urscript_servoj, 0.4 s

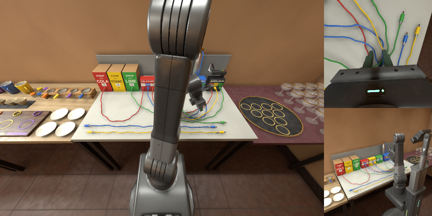R joints 18 21 114 -36 35 83, 409 -250 90, 13 -40 -91, -95 -30 -1, 27. Torso joints 397. Base. Head 0 46. Camera -89 -1 600, 70 0 -72, 0 -100 0
servoj([0.3183, 0.3684, 1.9924, -0.6369, 0.6095, 1.4497])
rq_move(192)
set_torso([0.397])
set_base([0.000, 0.000, 0.0000])
set_head([-0.0025, 0.7993])

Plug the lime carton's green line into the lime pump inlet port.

servoj([0.5552, 0.4512, 1.9179, -0.6451, 0.6050, 1.4467])
set_base([0.000, 0.000, -0.0001])
